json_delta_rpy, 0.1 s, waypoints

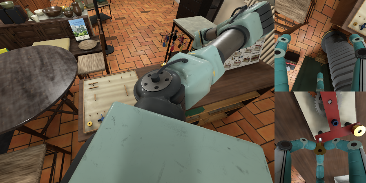R -89 -745 112, -1 0 -100, -17 -99 0, 21, tips 0 -19 131, 16 9 132, -16 9 132. L 487 57 375, 0 0 -100, 0 -100 0, 142, tips 0 82 147, 71 -41 147, -71 -41 147. Base. Head -71 53. Camera 47 -73 654, 19 -57 -80, -95 -33 0

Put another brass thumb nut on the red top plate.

{"right": {"position": {"x": 0.5, "y": 0.0, "z": -18.7}, "rotation": {"roll": 0.1, "pitch": -0.2, "yaw": -0.3}, "grip": 0.05, "thumb": {"thumb_x": 0.0, "thumb_y": 5.2, "thumb_z": -2.9}, "index": {"index_x": -11.0, "index_y": -4.0, "index_z": -6.0}, "middle": {"middle_x": 9.5, "middle_y": -5.0, "middle_z": -5.6}}, "left": {"position": {"x": -0.1, "y": 0.0, "z": 0.0}, "rotation": {"roll": 0.0, "pitch": -0.1, "yaw": 0.0}}, "head": {"pan": 0.4, "tilt": -0.1}}
